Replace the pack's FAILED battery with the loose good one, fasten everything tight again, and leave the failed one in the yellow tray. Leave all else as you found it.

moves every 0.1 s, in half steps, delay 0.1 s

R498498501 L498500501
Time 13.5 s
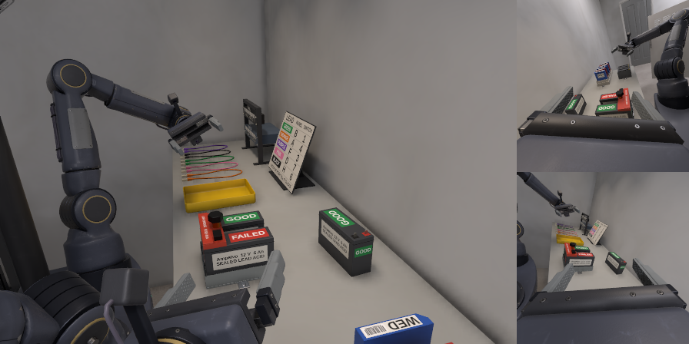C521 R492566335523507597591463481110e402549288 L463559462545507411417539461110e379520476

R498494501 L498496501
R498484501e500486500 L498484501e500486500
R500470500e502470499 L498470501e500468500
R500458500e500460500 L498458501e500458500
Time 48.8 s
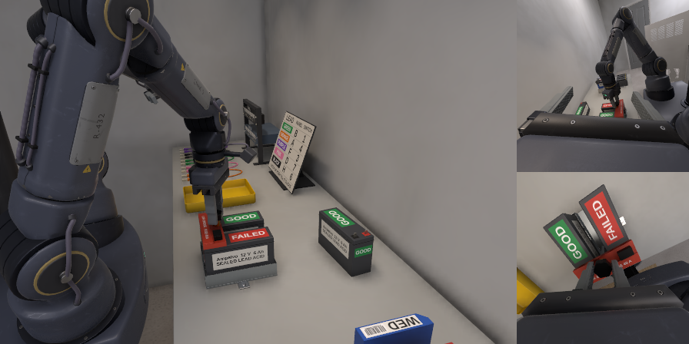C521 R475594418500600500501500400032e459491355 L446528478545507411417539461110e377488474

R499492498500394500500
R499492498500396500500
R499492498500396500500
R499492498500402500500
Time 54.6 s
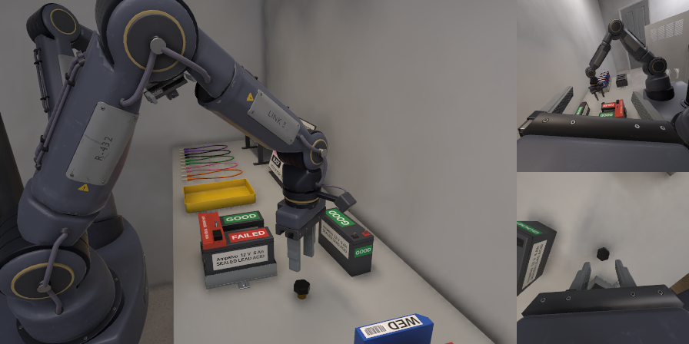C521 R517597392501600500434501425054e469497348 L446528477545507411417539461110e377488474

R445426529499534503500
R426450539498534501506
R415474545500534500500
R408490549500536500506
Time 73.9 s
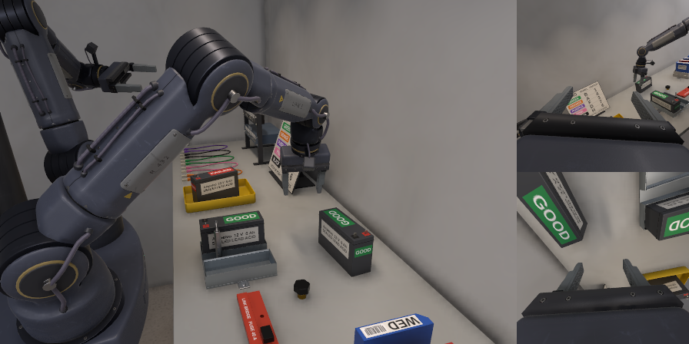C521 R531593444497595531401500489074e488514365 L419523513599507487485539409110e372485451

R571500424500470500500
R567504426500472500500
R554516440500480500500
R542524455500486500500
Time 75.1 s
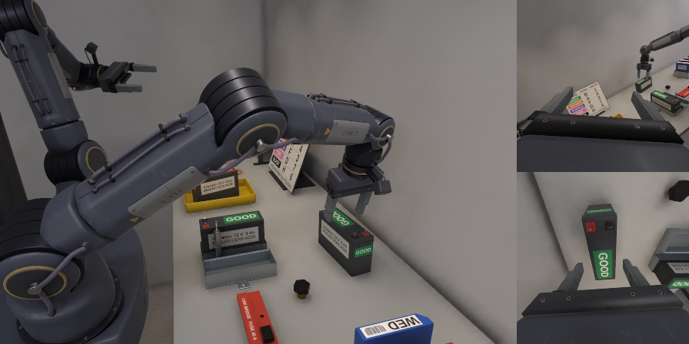C521 R548601426490595529406500466067e497526359 L419523513599507487486539409110e372485451

R497550499
R499542498
R499530498
R498516496
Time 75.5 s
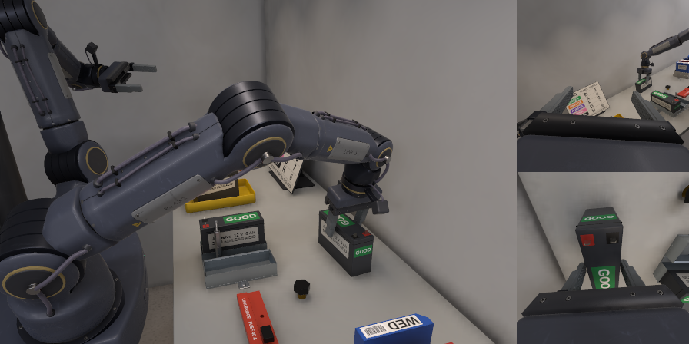C521 R548611426489595529406500466064e499529359 L419523513599507487486539409110e372485451

hold
R499498498
R497498499499502498473
hold
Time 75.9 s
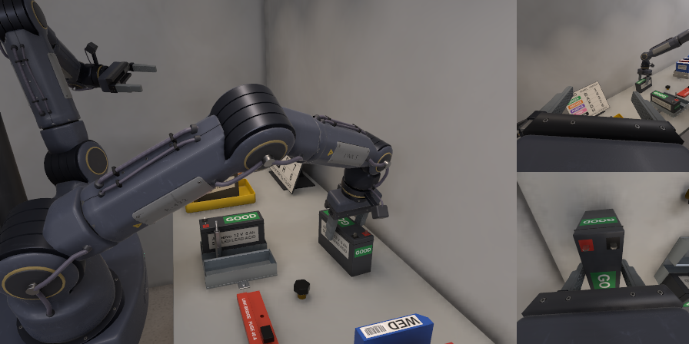C521 R548611426490595529406500467064e499529359 L419523513599507487486539409110e372485451

hold
hold
hold
hold
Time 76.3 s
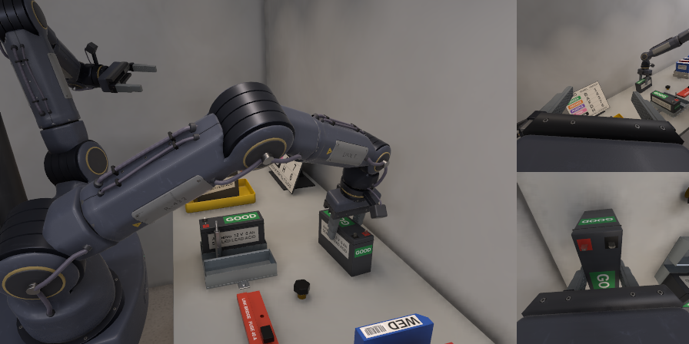C521 R548611426490595528406500467051e498529359 L419523513599507487486539409110e372485451

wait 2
R500468500
R499438498502504499500
R493410499502518499500
R482398496502530499500
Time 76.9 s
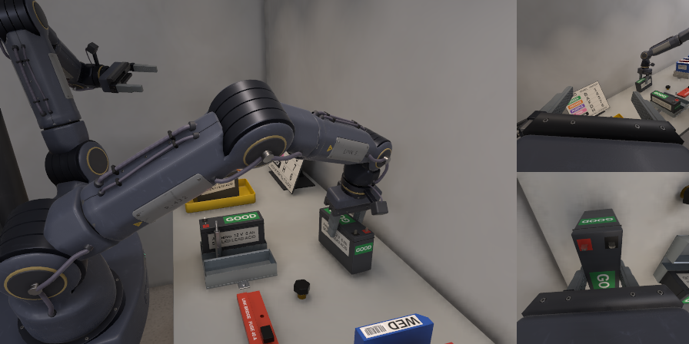C521 R548605425491595529405500470051e496524358 L420523513599507487485539409110e372485451

R468418492502536499500
R461440491502536499500
R455460488500536500500
R455468488500536500500
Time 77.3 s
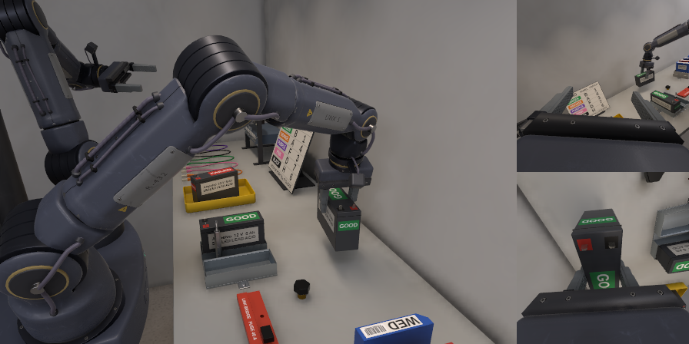C521 R541592424499595530400500497051e486511354 L419523513599507487486539409110e372485451

R454478486500536500500
R455482488502536499500
R455484488500534500500
R455486488500534500500
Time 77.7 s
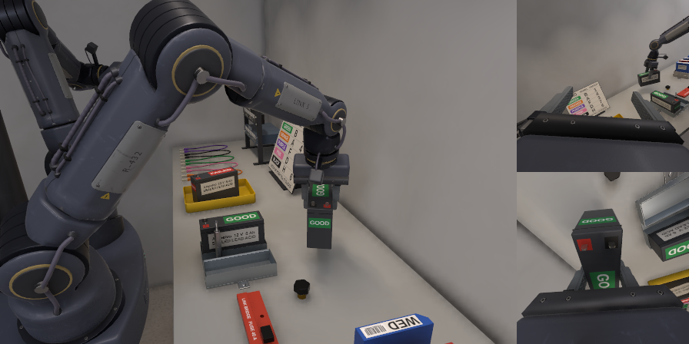C521 R530590422509595529404500528051e476502351 L419523513599507487486539409110e372485451

R457486487500536500500
R456486485500536500500
R456486485500536500500
R454488486501536502500
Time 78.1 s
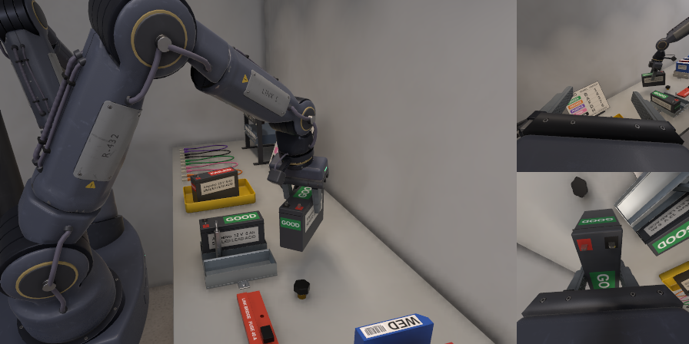C521 R522590419516595526414501550051e467495351 L419523513599507487486539409110e372485451

R452488487501536502500
R455488488500534500500
R454488486500536500500
R451488485500536500500
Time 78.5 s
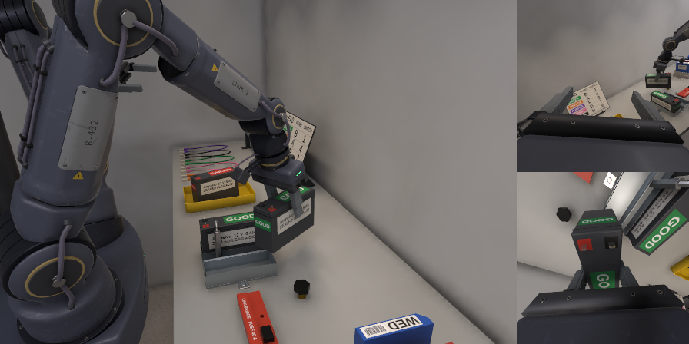C521 R513590417522595521431500572051e459491352 L419523513599507487486539409110e372485451

R449488484500536500500
R447490485500536500500
R444492484500536500500
R439498483501536502500
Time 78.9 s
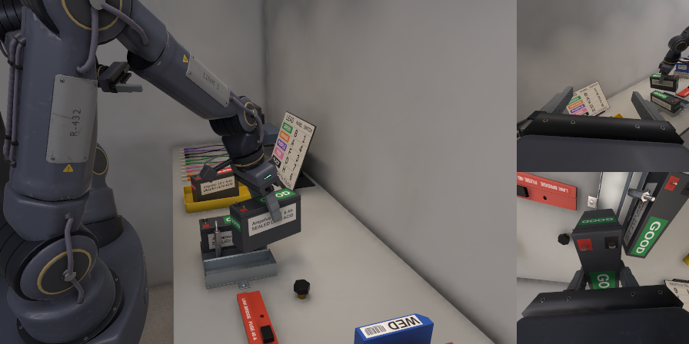C521 R500590414528595513457501590051e451488353 L419523513599507487486539409110e372485451

R436510482503532501500
R439524483500526500500
R458536489498516501500
R484536495
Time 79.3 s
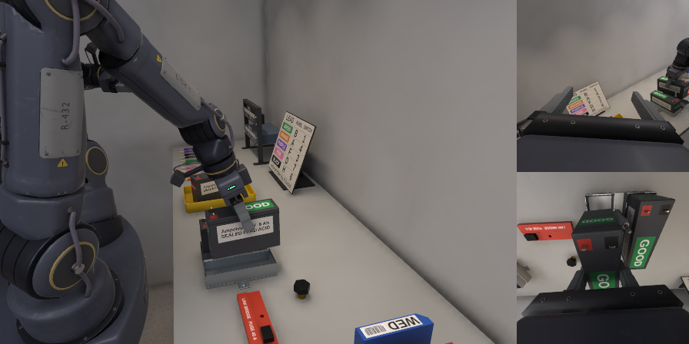C521 R489596411530595508475500597051e447487356 L419523513599507487486539409110e372485451

R496518497
hold
hold
hold
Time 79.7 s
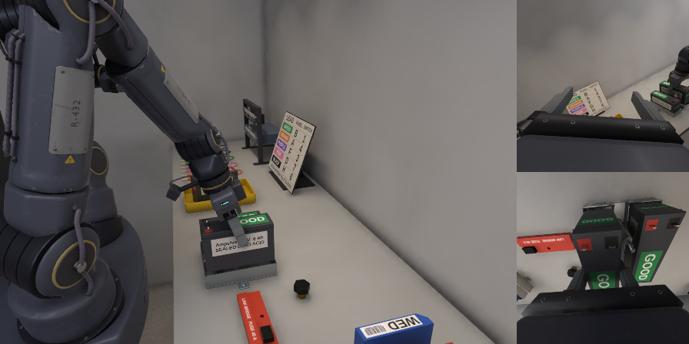C521 R489601411529595507476500597051e448487359 L419523513599507487485539409110e372485451

hold
hold
R497490499
hold
hold
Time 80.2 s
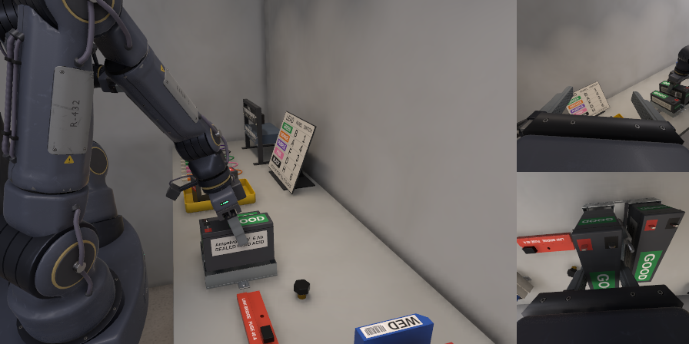C521 R489601411529595507476500597051e448487359 L419523513599507487486539409110e372485451

R497488499
hold
R497488499502500499500
R496490497502502499500
R496492497
R496494497
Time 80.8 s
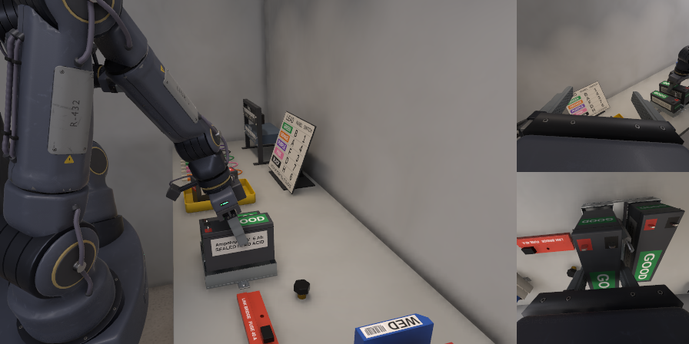C521 R489602411529595507476500597051e448487360 L419523513599507487486539409110e372485451

R496496497
R496498497
R496498497
hold
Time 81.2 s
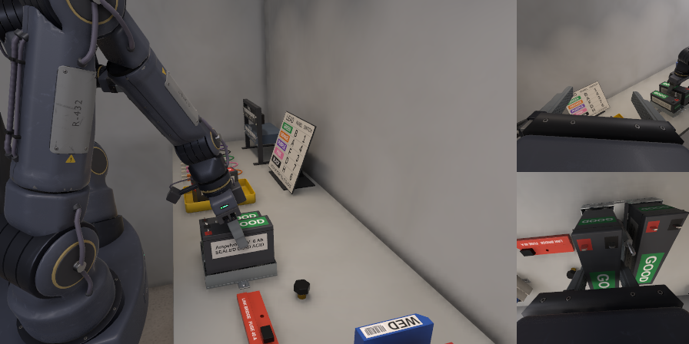C521 R489604411529595507476500597051e449488361 L419523513599507487486539409110e372485451

hold
hold
R496504497
R496518497
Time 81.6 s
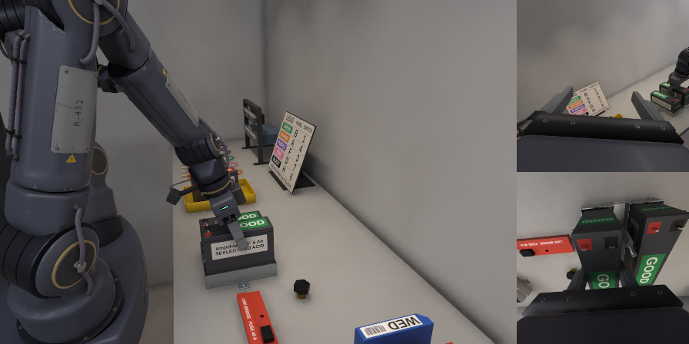C521 R489605411530595507476500597051e449488363 L419523513599507487486539409110e372485451

R496518497
R496508497
R496502497
R497508499500500500516
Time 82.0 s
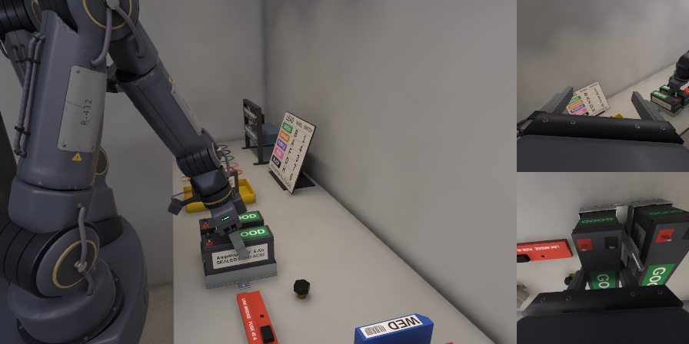C521 R489610411530595507476500597051e450489368 L419523513599507487486539409110e372485451

hold
R498502496
R498502496
hold
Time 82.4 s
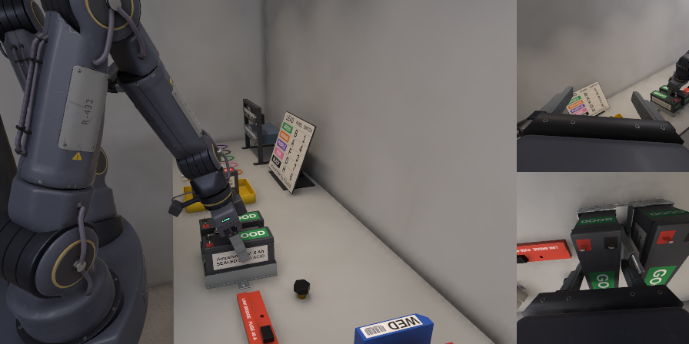C521 R489611411530595507476500597067e451489369 L419523513599507487486539409110e372485451

hold
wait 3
R499466498
R498436496500498500500
R500430487499488503500
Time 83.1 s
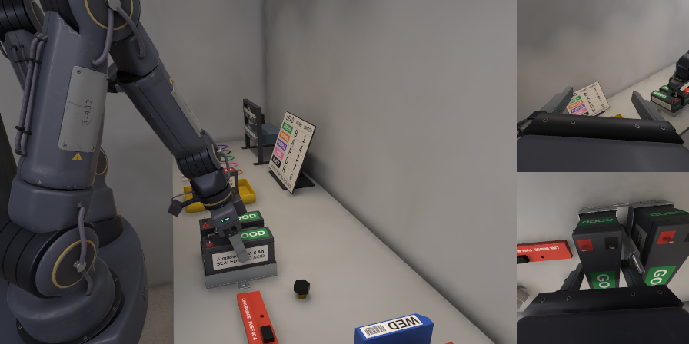C521 R489606411530595507476500597067e449488362 L419523513599507487486539409110e372485451

R502444474498476505500
R507466467498468505500
R509482461497464506500
R508490460497464506500
